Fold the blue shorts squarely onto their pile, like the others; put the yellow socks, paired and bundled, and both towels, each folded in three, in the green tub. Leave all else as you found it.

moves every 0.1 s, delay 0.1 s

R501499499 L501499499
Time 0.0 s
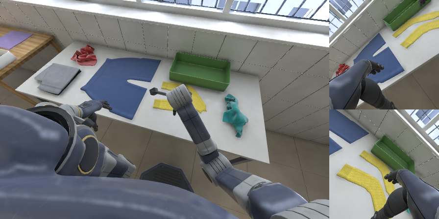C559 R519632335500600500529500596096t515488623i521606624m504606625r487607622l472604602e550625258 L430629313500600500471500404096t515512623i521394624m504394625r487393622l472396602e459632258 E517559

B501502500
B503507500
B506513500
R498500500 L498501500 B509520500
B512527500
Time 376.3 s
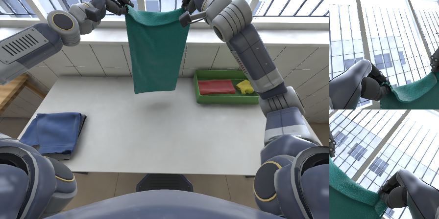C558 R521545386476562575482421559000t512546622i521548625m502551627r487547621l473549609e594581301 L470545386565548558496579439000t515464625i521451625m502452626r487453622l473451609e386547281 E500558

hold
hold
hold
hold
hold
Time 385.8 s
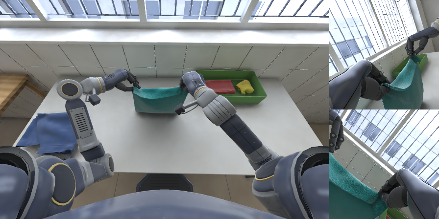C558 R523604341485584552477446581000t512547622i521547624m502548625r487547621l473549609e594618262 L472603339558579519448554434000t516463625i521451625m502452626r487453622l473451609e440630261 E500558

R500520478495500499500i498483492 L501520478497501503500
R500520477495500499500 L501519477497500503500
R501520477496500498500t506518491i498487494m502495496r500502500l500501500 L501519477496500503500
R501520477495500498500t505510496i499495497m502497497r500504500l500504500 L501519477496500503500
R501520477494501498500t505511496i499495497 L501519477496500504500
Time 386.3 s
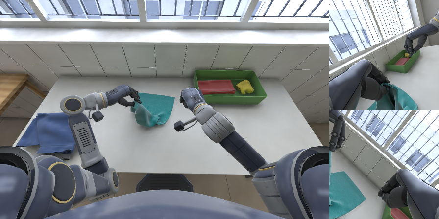C558 R523615328487588546476453585000t512548621i522546624m503549625r487548621l473549609e595621248 L472615327554583513446547431000t516463625i521451625m502452626r487453622l473451609e446633248 E500558

R500520477494501498500t506523488i497486493m502492496 L501520477495500504500
R500520477493500498500t505516492i499489495m501494497 L501520478494501504500
R501520477493500498500t503507496i499494498m500496498 L501519477494501505500
R501519477493501498500t501498500i499500500m500498499 L501519477495500505500
R500519477493501498500t501494501i499502501m500499500e511491502 L502519477494500504500
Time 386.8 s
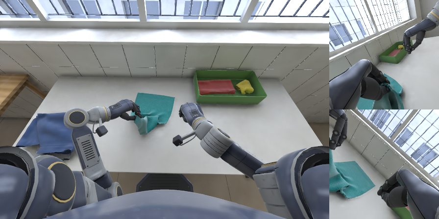C558 R523626316491593535475464590000t513548621i523548625m503551626r487551621l473553609e601617243 L472626314547588505442536427000t516463625i521450625m502452626r487453622l473451609e452633236 E500558

R500519477493500498500t501495501e514487510 L501519477494500504500
R500519477493500498500e512489508 L501519477495500505500
R500519477493501499500m500500499e510490510 L501519477494500505500
R500519477492501498500m500501500e509490513 L501519477494500504500
R500519477493500498500i501501500e507489517 L501519477495501504500
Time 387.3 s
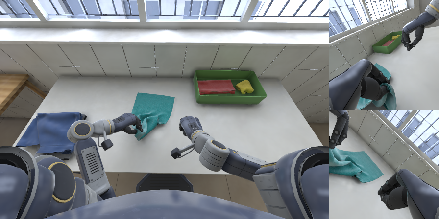C558 R524637303494597522476477594000t513545621i522549625m503550625r487551621l473553609e608611246 L473637302540591496440523423000t516463625i521450625m502452626r487453622l473451609e459630224 E500558

R500520477493500498500e508484533 L501519477494501505500
R500520477493501498500t500497501e505476559 L501519477494500505500
R500517480493501498500e496471571 L501516480495500504500e505490479
R500512485495500499500t501498500m500499500e488472563 L500512485496500503500
R500506491498500499500t501498500e488481543 L500507490
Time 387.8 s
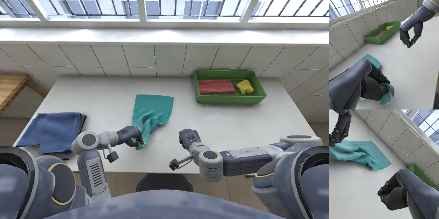C558 R524648291497599510476490597000t512544622i523547624m503551626r487551621l473553609e610600270 L473647290533593486438510422000t516463625i521450625m502452626r487453622l473451609e464625212 E500558

Ri501504501e492492519
hold
Rm501499499
hold
hold
R499500499 L499500499
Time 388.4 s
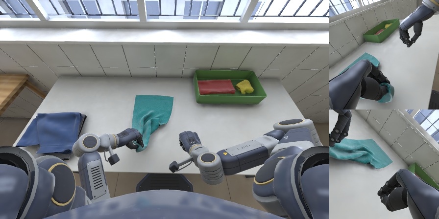C558 R524648290498600509476491597000t512543621i522546624m503551626r487551621l473553609e607595281 L473648289532594485438509422000t516463625i521450625m502452626r487453622l473451609e465623209 E500558

R498500500 L499501500
L499501500
R499500499
hold
hold
R495500505500498500500t500498500i502506502
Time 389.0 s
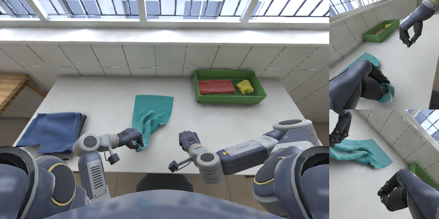C558 R524649290498600509476491597000t512543621i522546624m504551626r487551621l473553609e607595281 L473648289532594485438509422000t516463625i521450625m502452626r487453622l473451609e465624210 E500558

R490500511500494500500t500493501i502509503m500504500r500505501l499505500
R484501518500490500500t500484502i502518504m500510501r500511501l499513501
R479503523500488500500t500480501i501522502m500521501r500516501l499518500
R477504524500487500500t501485501m500516500r501511499l500513500
R476504522500486500500t502493501i499506498r501509499l501507499e491486520
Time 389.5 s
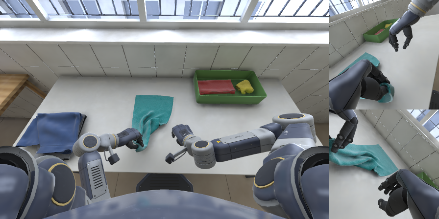C558 R516650299497600508461492592026t512525623i524566629m504566627r487564622l472568610e605592286 L473648289532594485438509422000t516463625i521450625m502452626r487453622l473451609e465624210 E500558

R476505521500486501500i498504498r500506500l501504499e489485521
R475507520501486501500i498502498e488488519
R475508520501486501500e486489518
R475509519501486501500t501501500e484490517
R475512518501486501500i499500500e482492517
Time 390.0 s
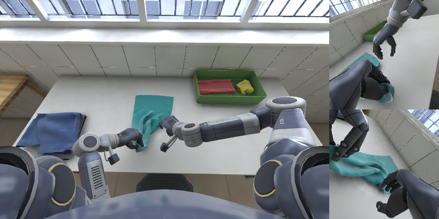C558 R502654311495600507438491578035t514521624i522572626m504571626r487572622l473573609e598586296 L473648289532594485438509422000t516463625i521450625m502452626r487453622l473451609e465623209 E500558

R475513516501487501500t501501501i499499500e481493516
R480510512501490501500
R486507508501493501500
R493504503500496501500
hold
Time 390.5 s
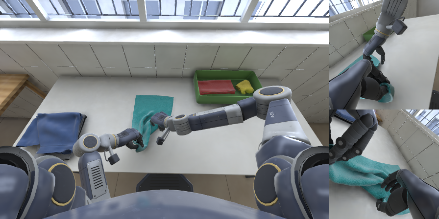C558 R492660318492599507424490565034t515522625i521571626m504571626r487572622l473573609e589582304 L473649289532594485438509422000t516463625i521450625m502452626r487453622l473451609e465623209 E500558

hold
hold
hold
hold
R499503499
R499507500
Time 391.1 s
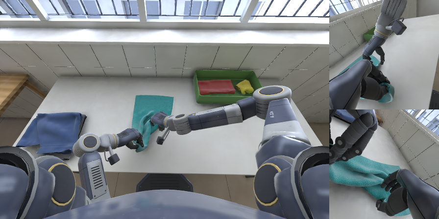C558 R492660318492599507424489564034t515523625i521571626m504571626r487572622l473573609e589582304 L473649289532594485438509422000t516463625i521450625m502452626r487453622l473451609e465623209 E500558

R498512500
R498515501
R498517501
R498517501
R498517500e494510498
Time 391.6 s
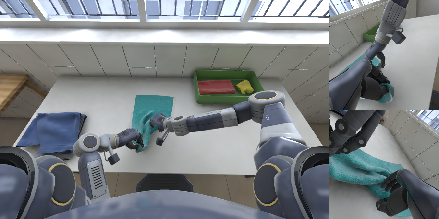C558 R491667319492599507424489564034t515523625i521571626m504571626r487572622l473573609e588588303 L473649289532594485438509422000t516463625i521450625m502452626r487453622l473451609e465623209 E500558

R498516500
R498512500
R499508500
R499505500
Rm501501500
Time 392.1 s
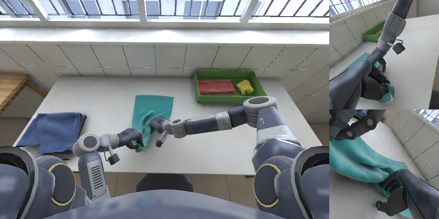C558 R490674320491599507424489564033t515522625i521571626m504570626r487570621l473573609e585592301 L473649289532594485438509422000t516463625i521450625m502452626r487453622l473451609e465623209 E500558

hold
hold
R499504500500500500500t500506500i500495500m500495500r500496500l500494500
R499504501501500501500
R498504501501500501500t500507500i500494500m500495500r500496500
R498504501501500501500t500506500i500494500m500495500r500496501l500495500
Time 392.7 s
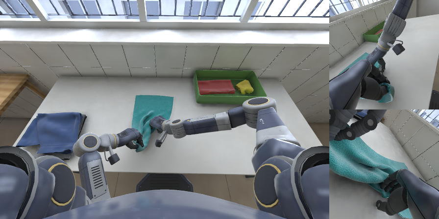C558 R489673320491599508424488564027t515525625i521567626m504567625r487567621l473569609e585593301 L473649289532594485438509422000t516463625i521450625m502452626r487453622l473451609e465624210 E500558

R498504501501500502500t500506500i500494500m500495500r500497501
R499504501501500503500t500506500i500494500m500495500r500497501l500496500
R499504501502500503500t500506500i500494500m500495500r500496501l500496500
R499504501503501504500t500506499i500493499m500495500r500496501l500496500
R499504500503501504500t500506499i500493499m500495500r500496501l500496500
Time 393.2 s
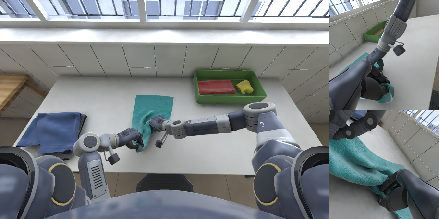C558 R488674321487598512425482563011t515534625i521559626m504560625r488560621l472563609e587597298 L473649289532594485438509422000t516463625i521450625m502452626r487453622l473451609e465624210 E500558

R499504500503500504500t501506500i500494500m500495500r500496500l500496500
Ri499494500m500495500r500495500l500496500
Rt502507500i499493499m500494500r500495500l500496500
R500505500t501503499i499492498m500494499r500495500l500496500
Ri500495499m500493499r500495500l500496500
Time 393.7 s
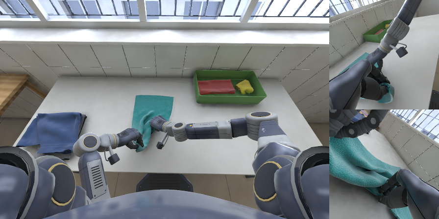C558 R487673322481597516426475562003t513536626i521554627m504555626r487554622l472556609e589602293 L473649289532594485438509422000t516463625i521450625m502452626r487453622l473451609e465624210 E500558

Rt502512497i499492498m500496498r500494500l500494500
Rt504525491i499487495m500494496
Rt505536485i498481492m501492495r501495498
Rt506539481i497479490m501490494r502494497
Rm501490495
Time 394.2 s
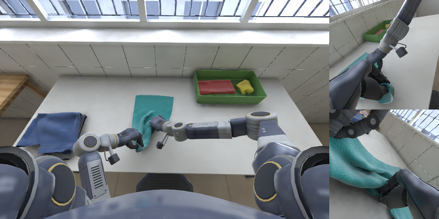C558 R487673322481597516426475562000t513536626i522552626m504552626r487549622l472549609e589602293 L473649289532594485438509422000t516463625i521450625m502452626r487453622l473451609e465624210 E500558

R502505499r501497498
Ri497478490
hold
hold
Rr500499499
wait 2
R502501499
R502497498r500499500
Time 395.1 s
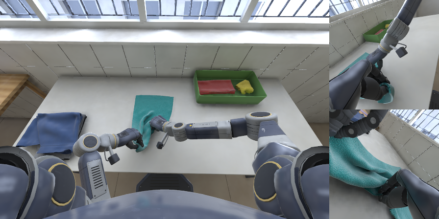C558 R487673322481597516426475562000t513538625i522553626m504552626r488547620l472549609e589602293 L473649289532594485438509422000t516463625i521450625m502452626r487453622l473451609e465624210 E500558

R503492498
R503487497
R504486496499502499500
R505487494498503498500r501498499
R507488493497504497500e502487508
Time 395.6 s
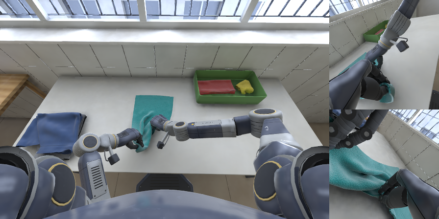C558 R489668320483597515427477564000t513538625i522553626m504552626r488547621l472549609e591599294 L473649289532594485438509422000t516463625i521450626m502452626r487453622l473451609e465623209 E500558

R509489492497504497500e503488507
R508492492e503491504
R506495494499502498500r500499499e503496501
R503497497e501499500
R500499498e500499501
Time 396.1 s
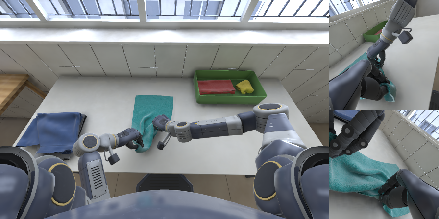C558 R493664317488598512430483569000t513538625i522553626m504552626r488547620l472549609e593594296 L473648289532594485438509422000t516463625i521450625m502452626r487453622l473451609e465623209 E500558

Rt506537482
hold
hold
R502498497 L498500499
R505497494500501500500 L497501499500499500500
R508496490500502500500 L495501499
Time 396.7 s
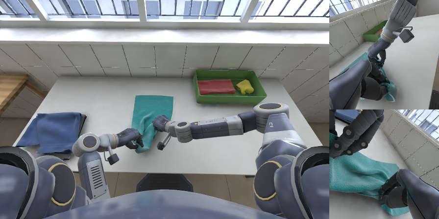C558 R493663316488599512430483569000t513538625i522553626m504552626r488547620l472549609e593593296 L473649289532594485438509422000t516463625i521450626m502452626r487453622l473451609e465624210 E500558

R509495488500502500500 L494502499500499500500
R510495487500503500500 L494502500500499500500
R510495487500503500500 L494502500500498500500
R510495487500503500500r500499500 L493502499
R510495487500503500500 L493503499500499500500
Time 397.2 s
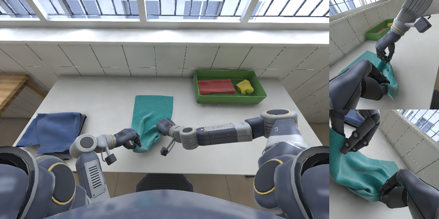C558 R498661310488598513433482572000t513538625i522553626m504552626r488547620l472549609e598595291 L470650289533594486440509420000t516463625i521450625m502452626r487453622l473451609e466624210 E500558

R510495487500503500500 L494502500500499500500
R510495487500503500500 L494502500500499501500e497501500
R510495487500504500500r500498499 L493502500500498501500e495501499
R509495487500504499500 L493502500e495501499
R509495486500504499500 L493502500500499500500
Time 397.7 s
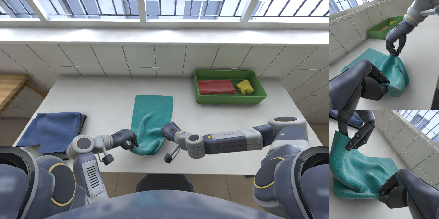C558 R504658303489598514439482577000t513538625i522553626m504552626r488547621l472549609e603596285 L466651289532594487443508419000t516463625i521450625m502452626r487453622l473451609e465624211 E500558

R509496487500503500500 L493503500500499500500
R507496490500503500500 L495502500500499500500
R505497493 L497501499500499500500
L498500499
R501500498
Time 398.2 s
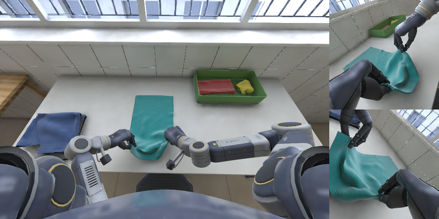C558 R508656298490598514442482580000t513538625i522553626m504552626r488547620l472549609e606597280 L463652290533594487444509418000t516463625i521450625m502452626r487453622l473451609e464625211 E500558

hold
hold
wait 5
R501497500498501499500 L499500498
R502494500496502497500 L498500497499499500500
R503490500494502496500e496491513 L496500497498498501500
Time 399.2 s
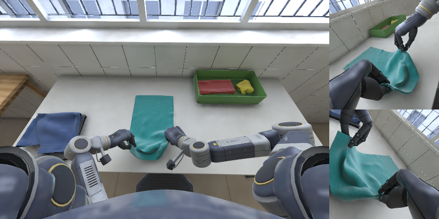C558 R508656298491599513443484580000t513538625i522553626m504552626r488547620l472549609e606597281 L463652290533594487444509418000t516463625i521450625m502452626r487453622l473451609e464625211 E500558

R505488500493502494500 L495501497498498502500
R505488499492502494500 L494501496498498502500
R505488498491502494500 L494501496498497501500
R505488498491502494500 L494501496498497501500
R505488498492502494500 L494501496497498502500
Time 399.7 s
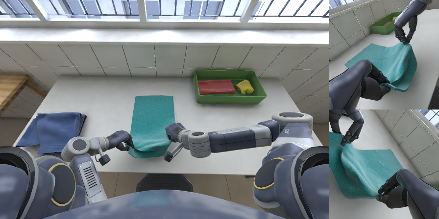C558 R511650298500600499445501584000t513538625i522552626m504552626r488547620l472549609e604592287 L461653288531594485447504415000t516463625i521450626m502452626r487453622l473451609e465624211 E500558

R504491498494502495500 L496500497
R503494498496501497500 L497500498499499501500
L498500498499499501500
R501498499499500499500
hold
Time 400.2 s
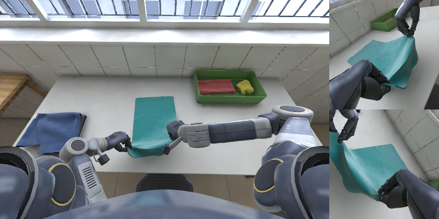C558 R513646297507599489448513584000t513538625i522552626m504552626r488547620l472549609e602589291 L459653287530594483450500414000t516463625i521450626m502452626r487453622l473451609e465624211 E500558

hold
R500500499
hold
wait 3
R499499499500503500500 L500500500
R499498500500505500500 L500499501
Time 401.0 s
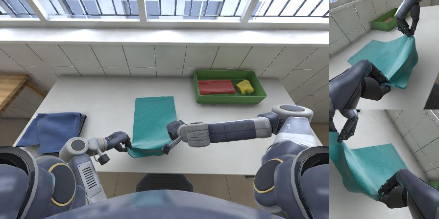C558 R514646297508599488448514584000t513538625i522552626m504552626r488547620l472549609e602589291 L459653287529594483449500414000t516463625i521450626m502452626r487453622l473451609e465624211 E500558

R499497500499507500500 L500499501500499500500
R499497500499510500500 L500499501
R498497500499511499500 L500499501500499500500
R498496500499511499500e488509504 L501499502
R498496500500511499500e489508504 L501499502500499500500
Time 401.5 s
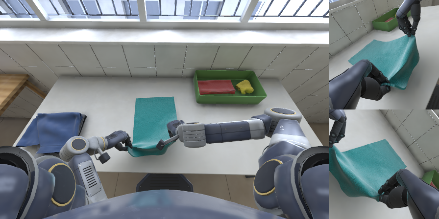C558 R513644297506599485463516592000t512538625i522552626m504552626r488547620l472549609e598594291 L459653288530594483451500413000t516463625i521450626m502452626r487453622l473451609e465625212 E500558

R498497500500511499500e489509504 L500499501
R498497500499511500500 L500499501500499500500
R498497500499511500500 L501498502
R499497500500509499500 L501498501500499500500
R499498499500505499500 L500499500
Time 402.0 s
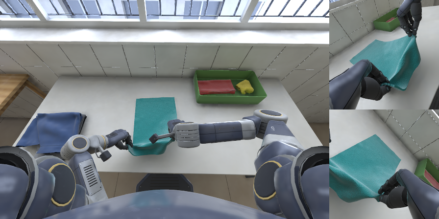C558 R512643298503599483483517597000t512538625i522552626m504552626r488547620l472549609e592599293 L459652290530594483452500412000t516462625i521450626m502452626r487453622l473451609e464625212 E500558

R499499499500502500500
R500499499500501500500
hold
hold
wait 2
L500497501
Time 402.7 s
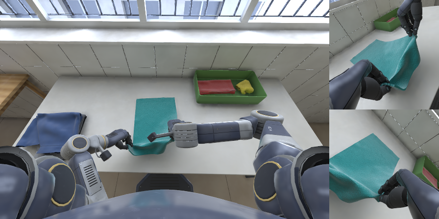C558 R512642298503598483487517598000t512538625i522552626m504552626r488547620l472549609e590600293 L459652290530594483452500412000t516463625i521450626m502452626r487453622l473451609e464625212 E500558

R500500500500499500500 L500493503
R500501500501499500500 L500489506
R500501500501499500500 L500487508
R500500500501498501500 L500487508
R500501500501498500500 L500486508
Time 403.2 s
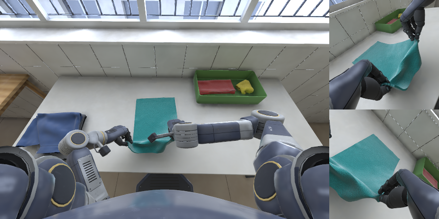C558 R512643298503599484485516597000t512538625i522552626m504552626r488547620l472549609e591600293 L459647293530594483452500412000t516463625i521450626m502452626r487453622l473451609e462627216 E500558

R500501499501498500500 L500486508
R500500499501498500500 L499486508
R500500500501498500500 L499486508
R500501500501498500500 L500486507
L500489505
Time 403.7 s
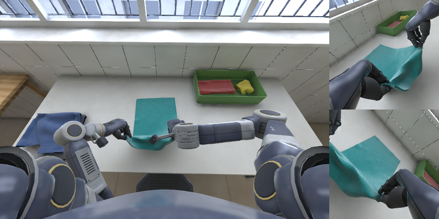C558 R512643299503599486481515597000t512538625i522552626m504552626r488547620l472549609e592599293 L459640298530594483452500412000t516463625i521450626m502452626r487453622l473451609e458630225 E500558

R500500499 L500493504
L500496501
hold
hold
hold
hold
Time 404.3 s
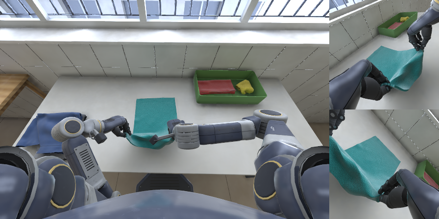C558 R512644299503599486480514597000t512538625i522552626m504552626r488547620l472549609e592599293 L459637299530594483452500412000t516463625i521450626m502452626r487453622l473451609e456631229 E500558

R499502503500499500500 L500501501500499500500
R499505507 L500502502
R499507511499499500500 L501503503499499501500
R498507514498498500500 L501504505499499501500
R498507516e501494503 L501505506499499501500
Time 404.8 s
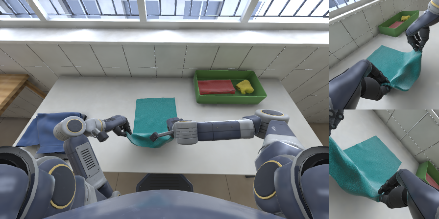C558 R511646303503599485479516596000t512538625i522552626m504552626r488547620l472549609e593598292 L459638301530594483454498411000t516463625i521450626m502452626r487453622l473451609e455631229 E500558

R498505517498499500500 L501504506499499501500
R498504517 L500504506499499501500
R498504517498499499500 L500504506499499501500
R499505517498499499500 L501504507499499501500
R499505517498500500500 L501505507498499501500
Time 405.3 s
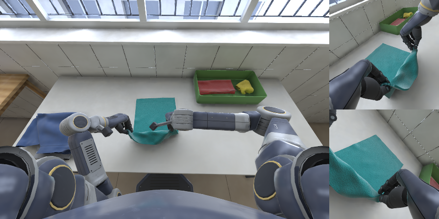C558 R510649312505598481477520595000t512538625i522552626m504552626r488547620l472549609e593596294 L460641305528594481455496411000t516463625i521450626m502452626r487453622l473451609e454632231 E500558

R500506517498500500500 L501506507498498501500
R499507517497499499500 L501506507
R499508516497499499500e496496506 L501507507498499501500
R499508515498499500500e496496505 L501508507498498501500
R500509516498499499500 L501508507498498501500
